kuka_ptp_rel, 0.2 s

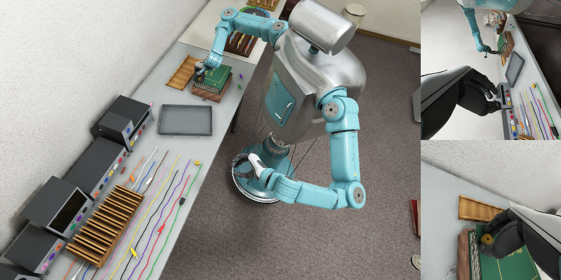R joints 73 65 -88 123 46 -107 137, 397 -385 130, 0 0 -100, 18 -98 0, 27, tips 15 25 125, 24 68 126, 6 67 125. L joints 27 60 -1 107 114 -73 -94, 468 293 301, 60 -33 -73, 25 94 -21, 15, tips 15 -32 125, 24 -62 125, 6 -62 126. Torso joints 326. Base. Camera 730 643 1110, -22 -51 -83, -95 31 5

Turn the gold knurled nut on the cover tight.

R: PTP_REL {A1 -0.24, A2 4.12, A3 -1.47, A4 4.16, A5 -5.84, A6 6.66, A7 -10.18}
R: GRIP(27.5)
